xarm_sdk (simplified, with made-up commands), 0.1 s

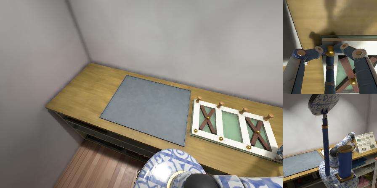R 404 -508 47, 0 0 -100, 50 86 0, 15, tips 0 -14 146, 15 9 146, -13 8 146. Base. Camera 12 176 775, 60 21 -78, 33 -94 0
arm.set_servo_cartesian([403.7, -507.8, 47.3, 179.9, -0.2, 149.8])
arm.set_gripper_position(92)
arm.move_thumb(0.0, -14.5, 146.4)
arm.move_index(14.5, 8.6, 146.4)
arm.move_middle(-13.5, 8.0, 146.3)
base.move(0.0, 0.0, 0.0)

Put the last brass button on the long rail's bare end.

arm.set_servo_cartesian([403.7, -507.9, 43.1, 179.9, -0.2, 149.8])
arm.set_gripper_position(2)
arm.move_thumb(0.0, -5.6, 142.1)
arm.move_index(3.2, 1.8, 140.1)
arm.move_middle(-2.6, 2.7, 141.1)
base.move(0.0, -0.1, 0.0)
